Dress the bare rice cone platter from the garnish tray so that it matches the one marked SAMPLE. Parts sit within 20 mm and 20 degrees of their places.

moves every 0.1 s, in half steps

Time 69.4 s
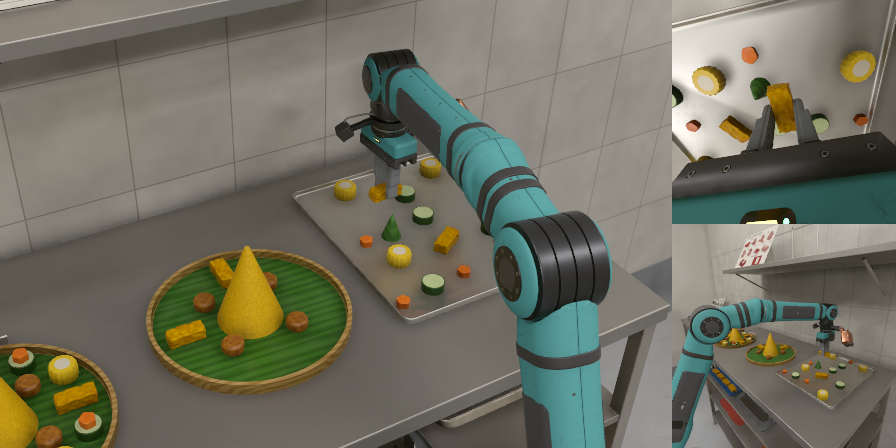C536 R525736602501600500447500585024

R412494388498502501500
R419496383498502501500
R424498380
R430500378500502500500
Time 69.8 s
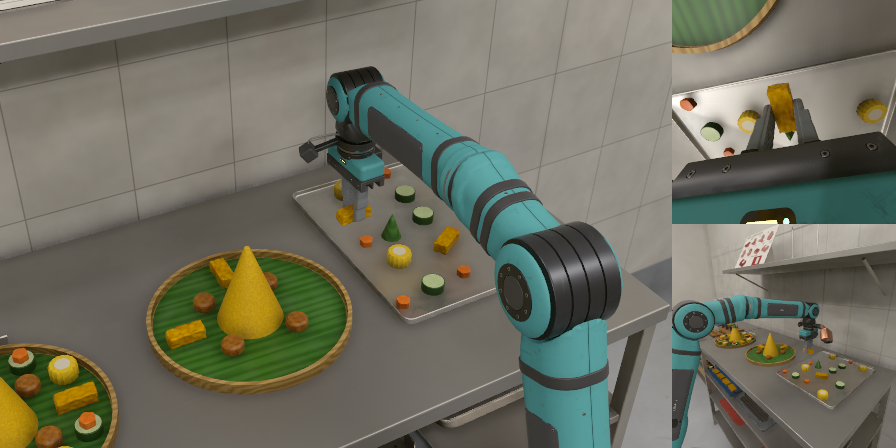C536 R510736583500600500448500586024

R434502374500504500500
R439506374
R444512374
R452528388498502501500
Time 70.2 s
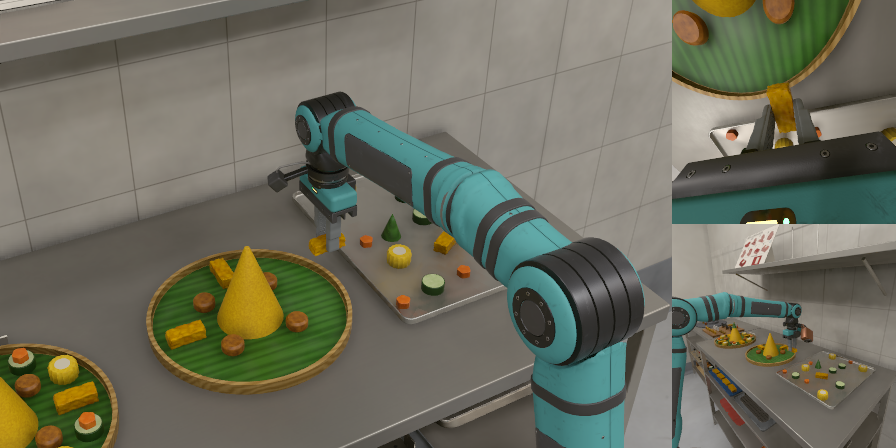C536 R499737563501600501450500587024

R462546409
R476560441498502501500
R489562468
R498550487
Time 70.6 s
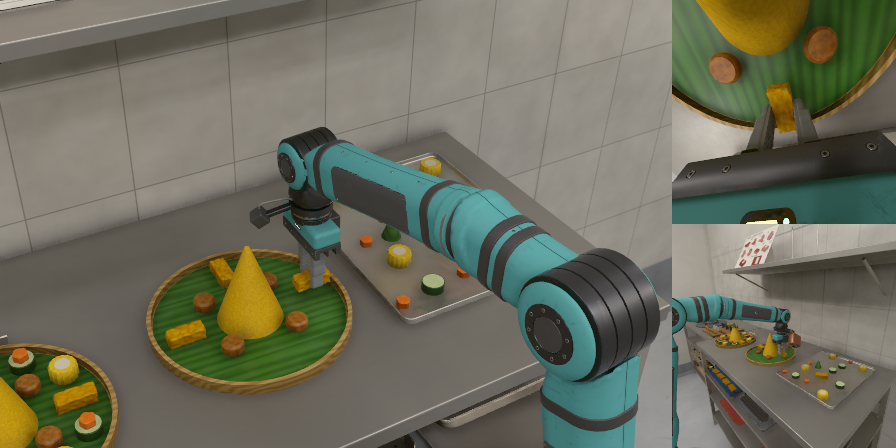C536 R494746551500600500451500587024

R501534494
R500516497
hold
R502500499
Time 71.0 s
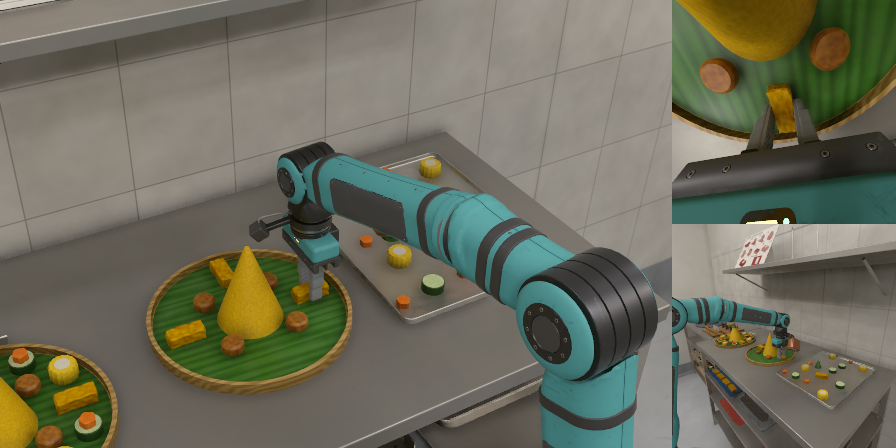C536 R493751550500600500451500587024

hold
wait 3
R506498501
hold
hold
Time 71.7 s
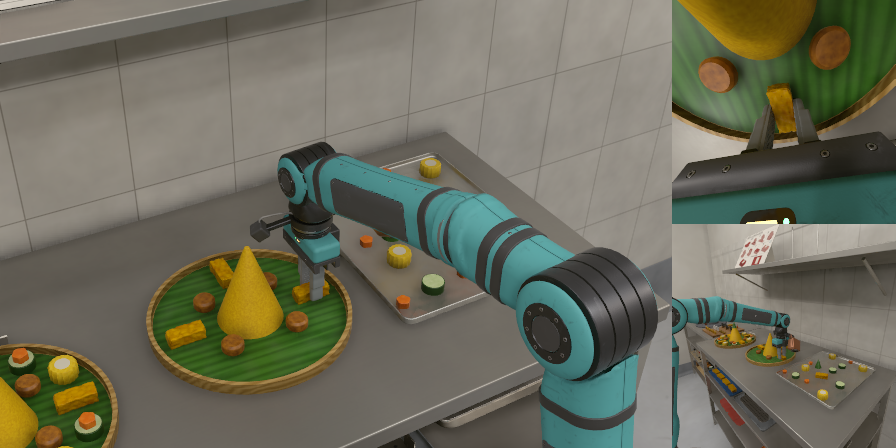C536 R494751551500600500451500587025

hold
hold
R502498499500500500509
hold
hold
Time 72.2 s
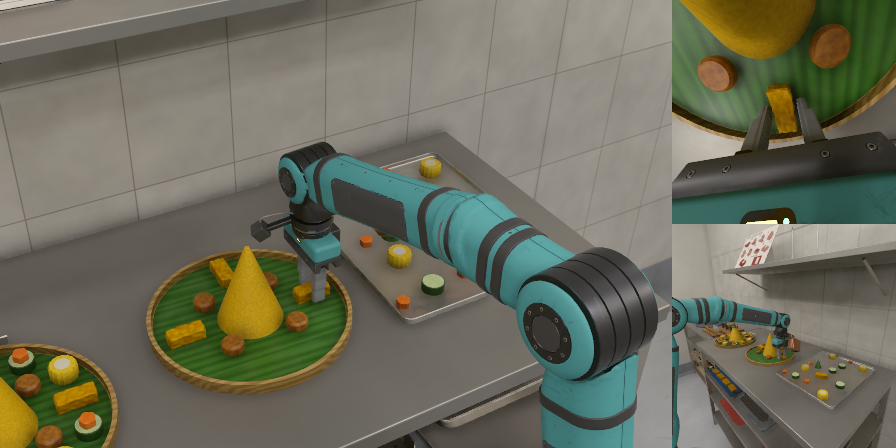C536 R494751551500600500451500587033

hold
R503488498
R503470498500502500500
R510446503501510502500
R520426510501524502500
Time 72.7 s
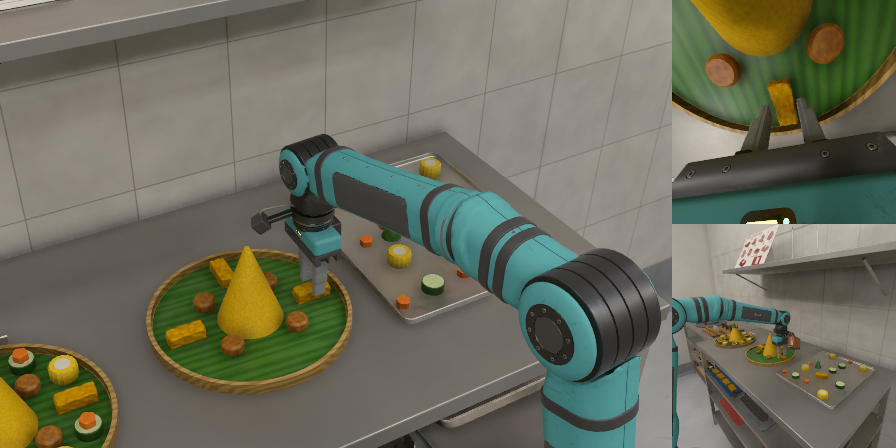C536 R495746551500600500453500589033

R545424527500536500539
R573440545500542500500
R599462564500544500500
R614482570500544500500
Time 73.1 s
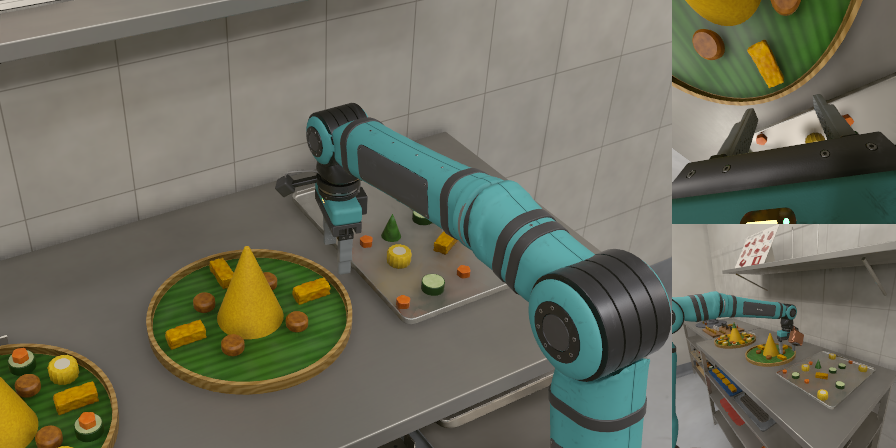C536 R506737558500600500476500597072

R619492574500544500500
R619500574500544500500
R619502574502544499500
R621504572500544497500
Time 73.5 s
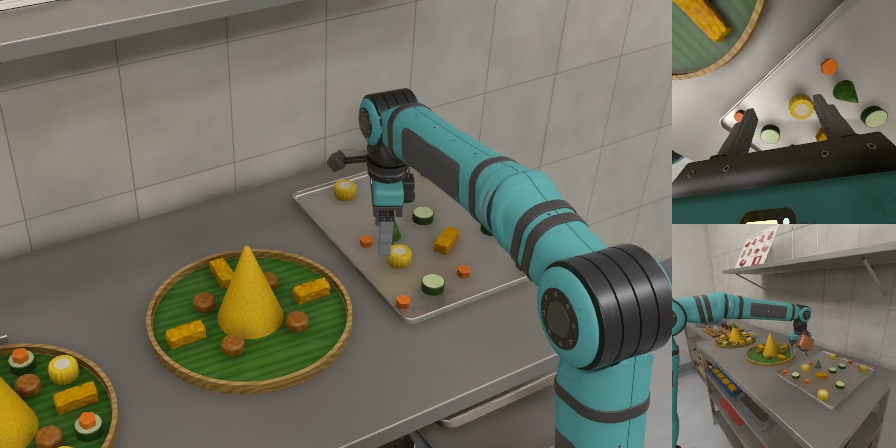C536 R526737571499600500501500600072

R621502572500544497500
R619504574499544498500
R614510570500544500500
R605518564502544499500
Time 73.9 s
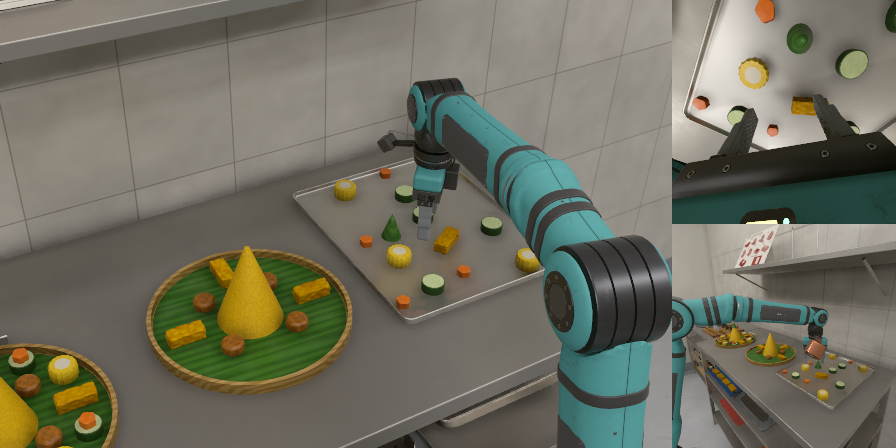C536 R546739583499600499527501596072

R582522551502544499500
R553528531502542499500
R522526513502536499500
R506516501
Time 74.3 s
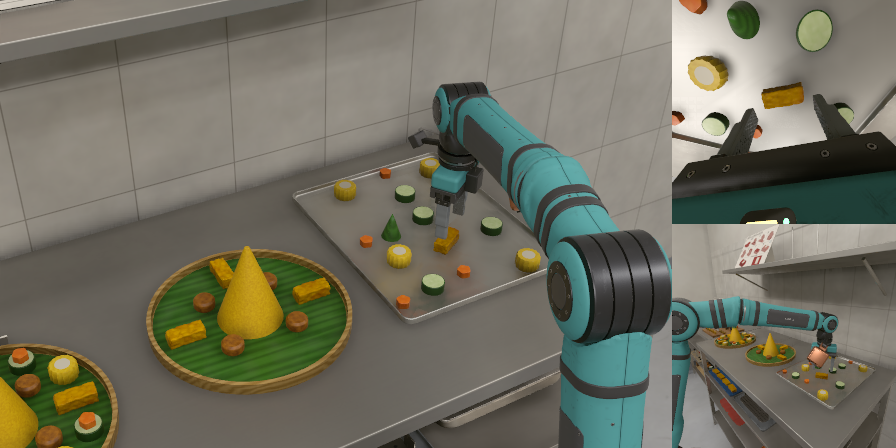C536 R555743588500600500548500588072

hold
R499498498500502500500
hold
hold
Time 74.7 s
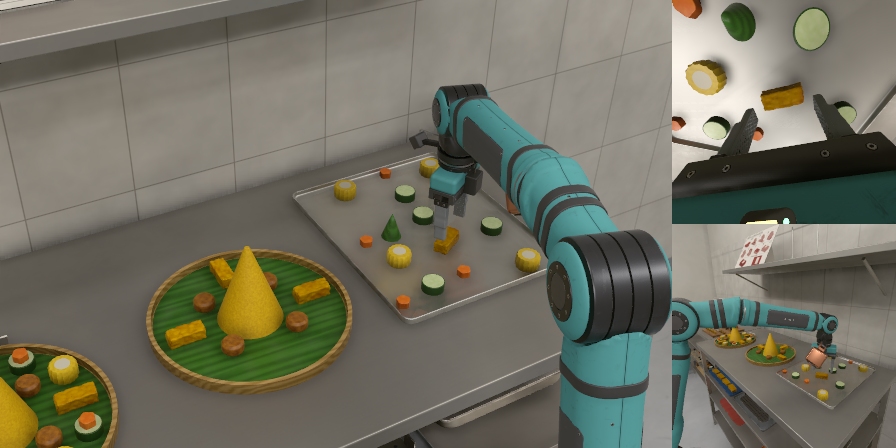C536 R555744588500600500550500586072

R500498497
hold
R499498496
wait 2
R499512498
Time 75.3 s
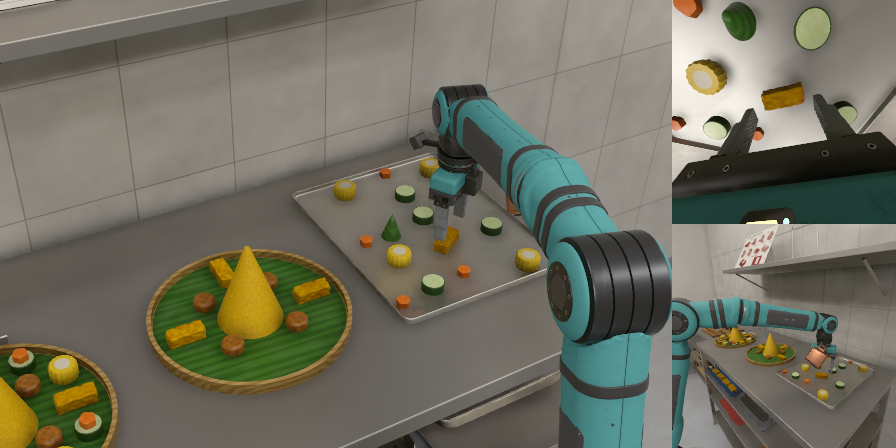C536 R555744588500600500550500586072

R499528498500498500500
R499540498
R500540497500498500497
R500532497500500500496
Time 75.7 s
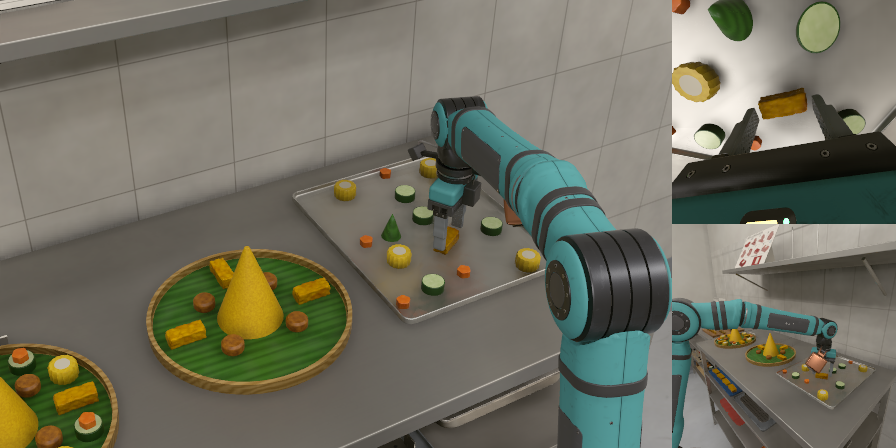C536 R555750588500600500549500587068

R500520497500500500497
hold
R499502498500500500497
hold
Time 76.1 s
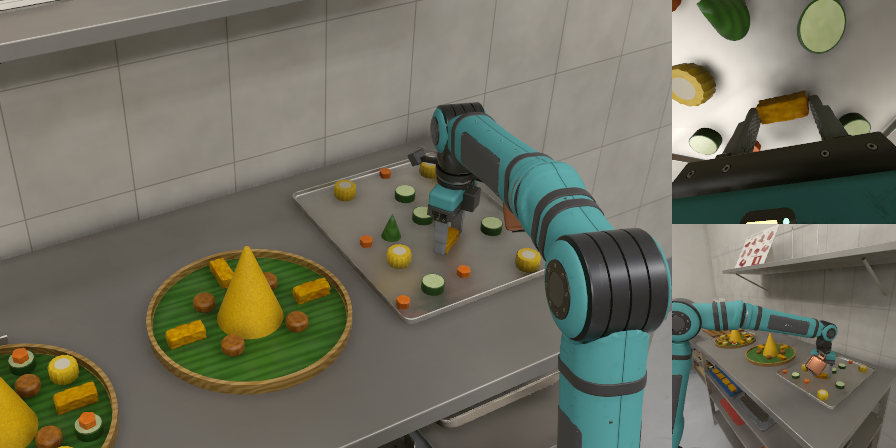C536 R555752588500600500550500587063

R499498498500500500497
hold
R500498497500500500497
hold
hold
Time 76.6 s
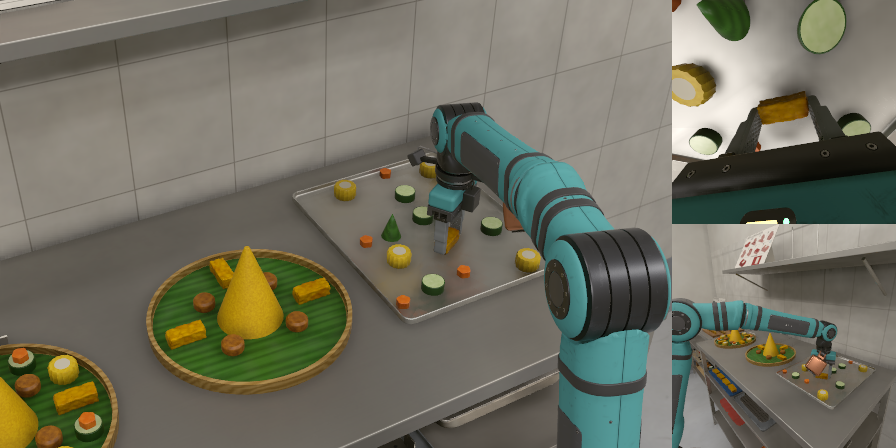C536 R555752588500600500550500587059

hold
R499498498502500499497
R499498498502500499496
R499498498500500500508
hold
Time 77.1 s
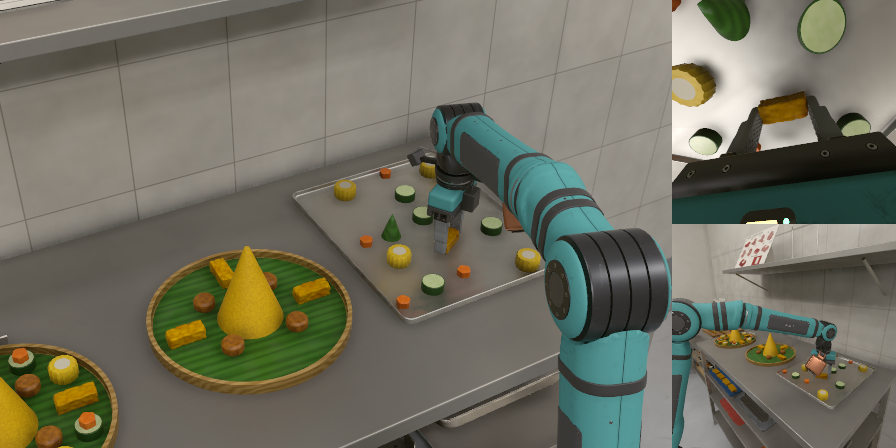C536 R555752588500600500549500587057

R502498499500500500500
hold
R500498497
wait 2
R499480498
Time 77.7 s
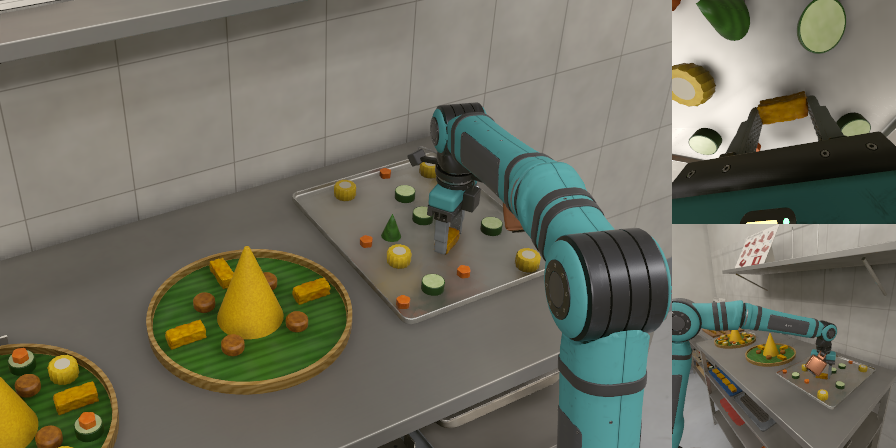C536 R555752588500600500550500587057

R496460495500496500500
R487434485500486500500
R472422469500476500500
R448428444500470500500
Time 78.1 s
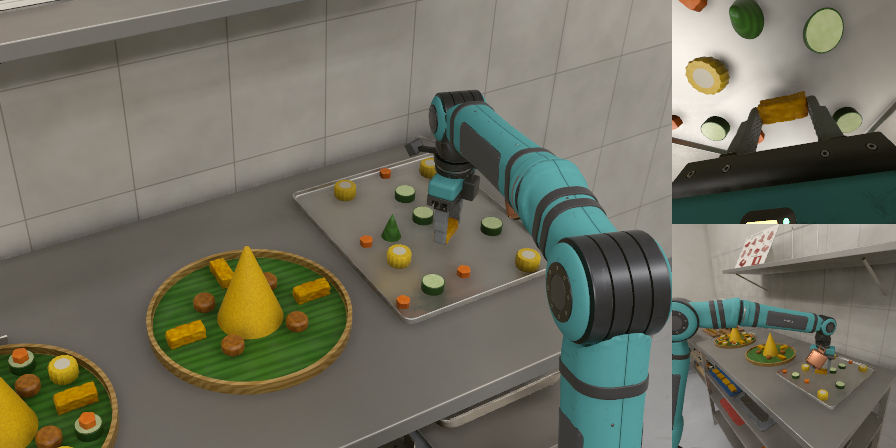C536 R553744586500600500544500590057

R429446421500468500500
R413468405500466500500
R407480397500466500500
R404488397500466500500
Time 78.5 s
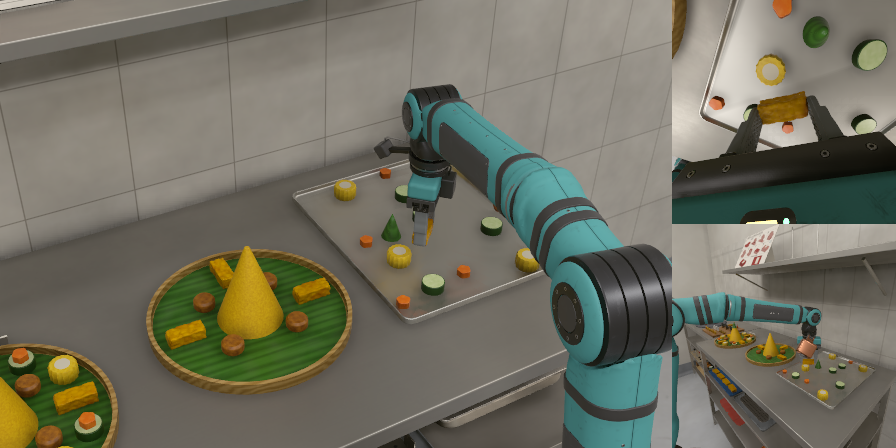C536 R540737573501600500526500597057

R406492396498466501500
R406494396498466501500
R407494397498466501500
R406496396501466502500
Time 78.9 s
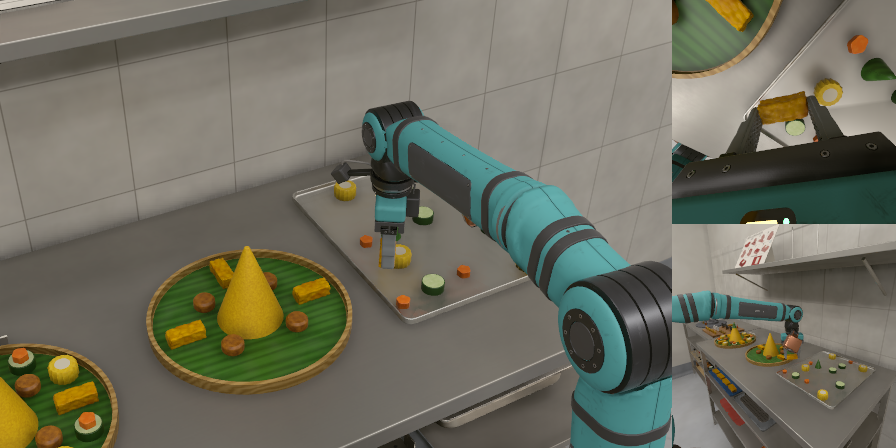C536 R524736556501600500507500600057

R405496399501466502500
R406496396498466501500
R405496399498466501500
R407500397498466501500
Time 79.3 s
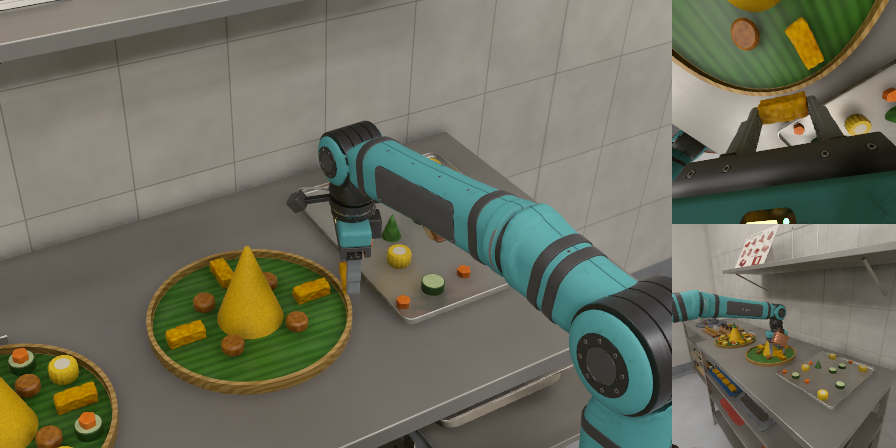C536 R507736539501600500487500599057

R407502397498466501500
R407506397498466501500
R409514401498466501500
R420532412500466503500
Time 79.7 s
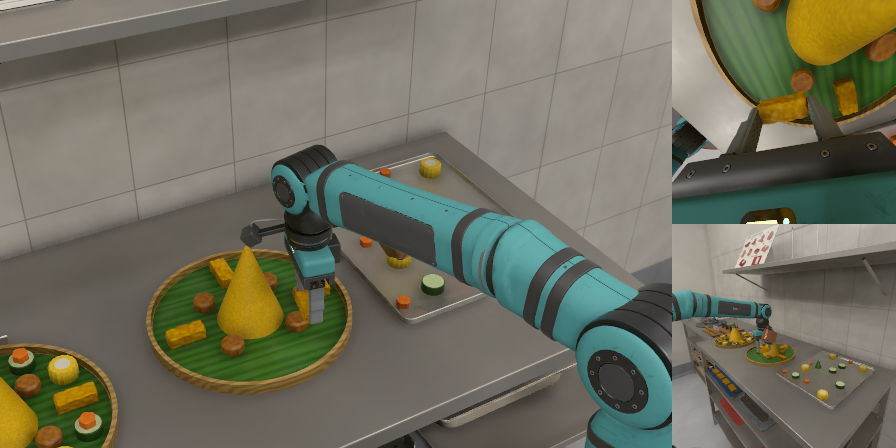C536 R492737522501600500467500595057

R436548430500468503500
R460560455500474503500
R479562475500482500500
R493548490
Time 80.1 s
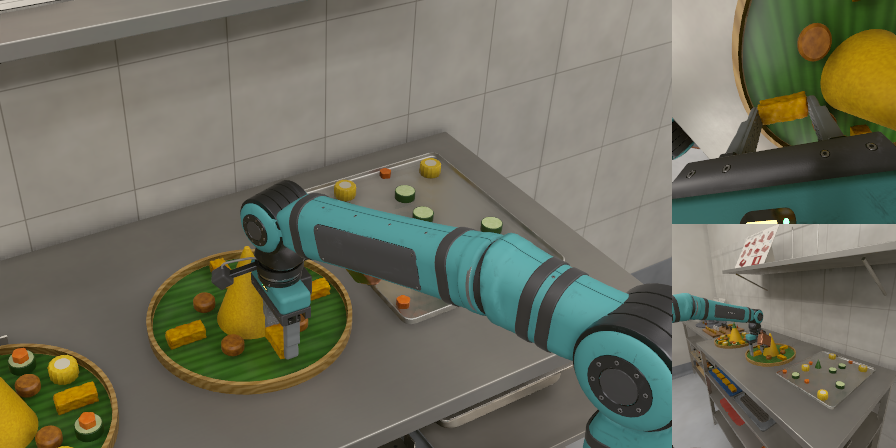C536 R483747513500600500453500588057

R499534496500496500500
R502516499
hold
hold
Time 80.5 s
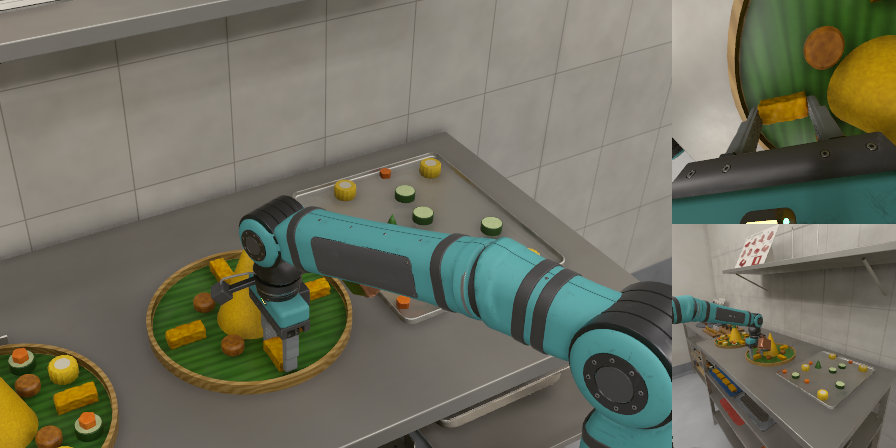C536 R482751513500600500451500587057

hold
hold
hold
R503498500
R504498502
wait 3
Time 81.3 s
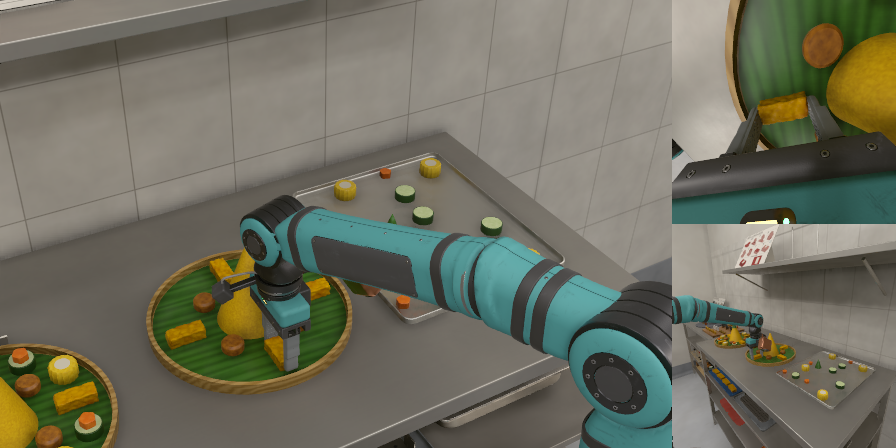C536 R483751513500600500451500587057

R502496499500500500511
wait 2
R502498499
R502496499
R502480499
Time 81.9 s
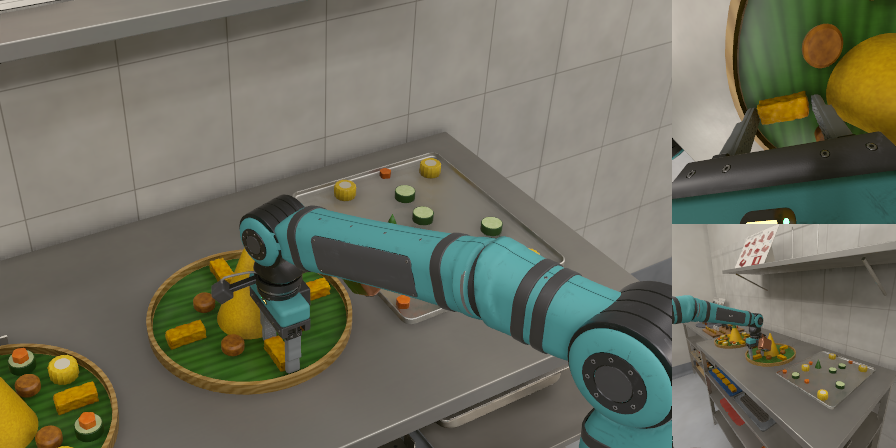C536 R483751513500600500451500587068

R506460501500504500500
R522436509501514502500
R541424522500524500497
R571432539500532500500
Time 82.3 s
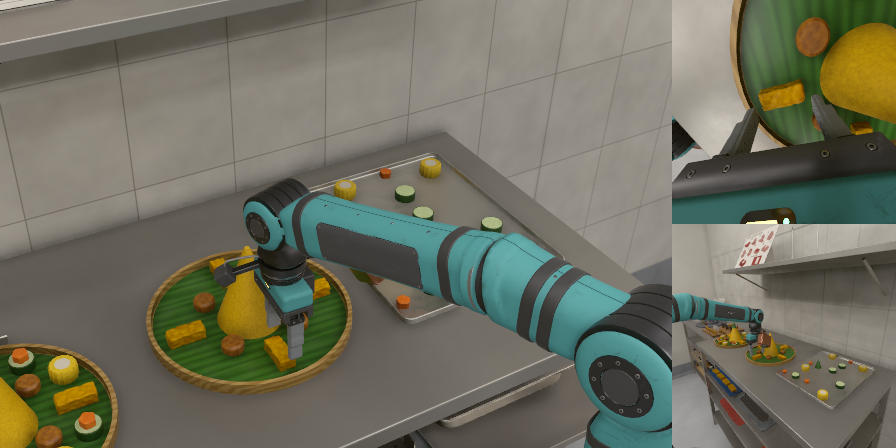C536 R485743515500600500457500590065

R598452555500536500497
R615472564500536500500
R623484568500536500497
R626492569500536500500
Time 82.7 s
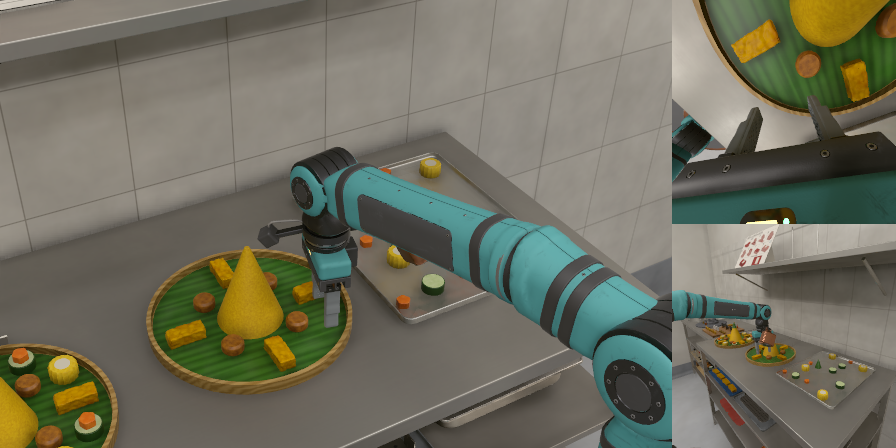C536 R502737524500600500476500597059

R627496571502536499497
R627498571502536499500
R625500572502536499497
R624502570502536499500
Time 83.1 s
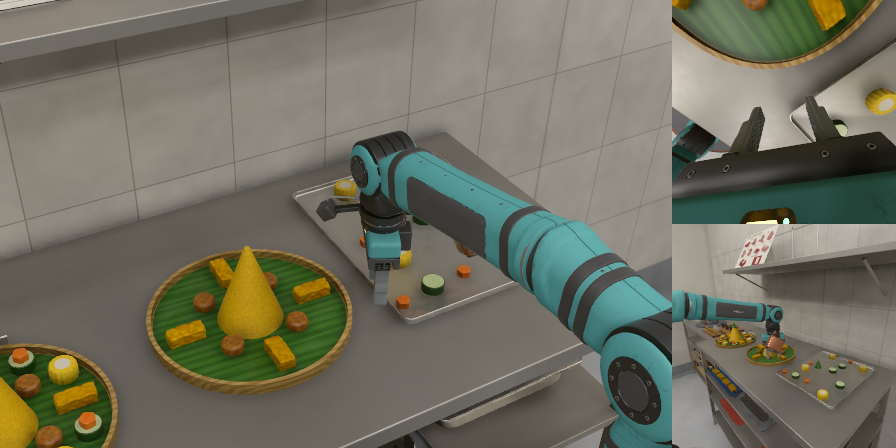C536 R523736536499600500497500600053

R624502570500536497500
R624502570500536497500
R625500572500536497500
R625502572502536499500
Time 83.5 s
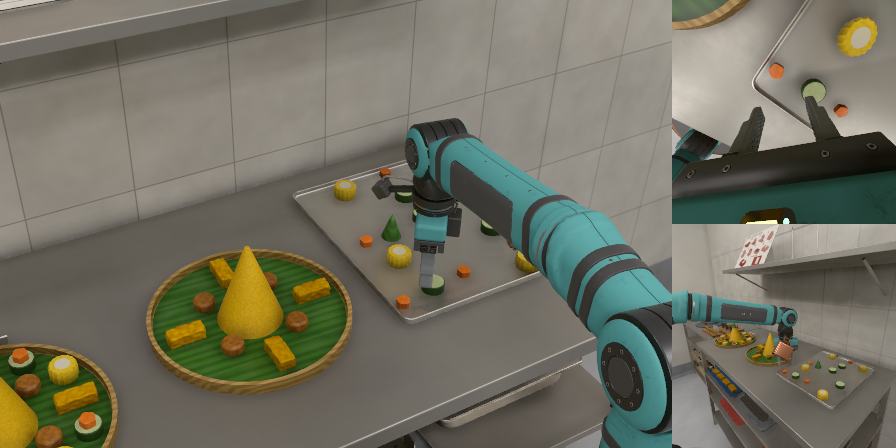C536 R543737548500600500517500598053

R627502571502536499500
R624504570502536499500
R624504570502536499500
R624504570500538497500
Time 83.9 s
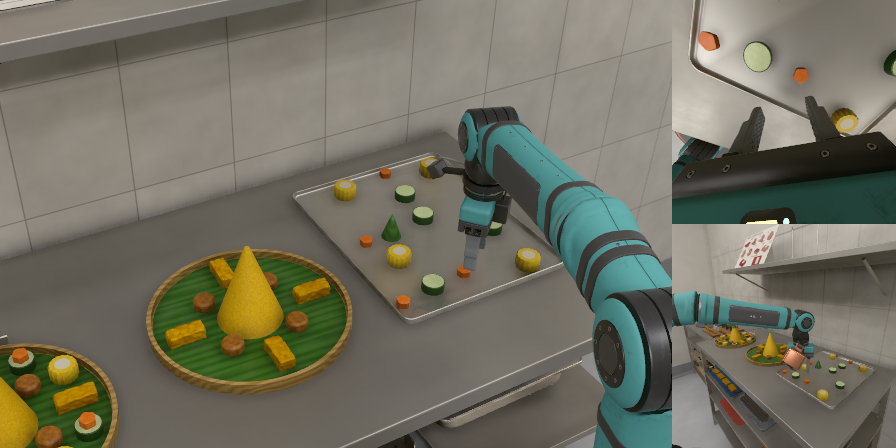C536 R564737559499600500538500593053

R624508570500538497500
R616512566500536497500
R603518558502536499500
R573524541502536499500
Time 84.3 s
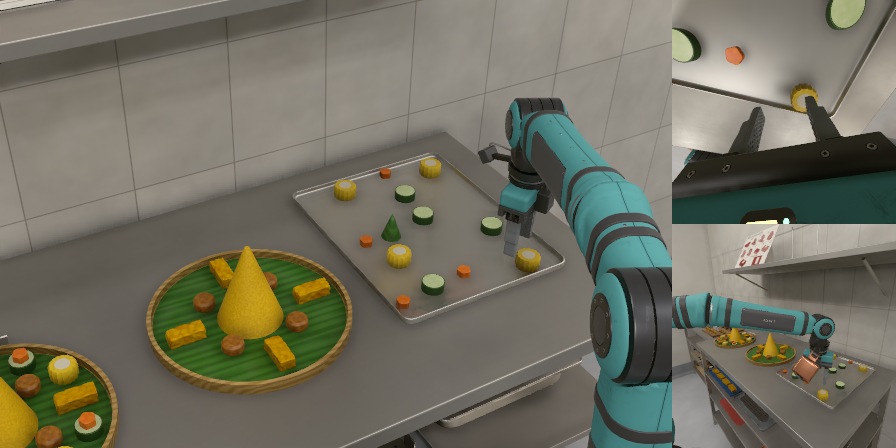C536 R584739570500600500556500583053

R542528524500534500500
R516520508500524500500
hold
R500502497
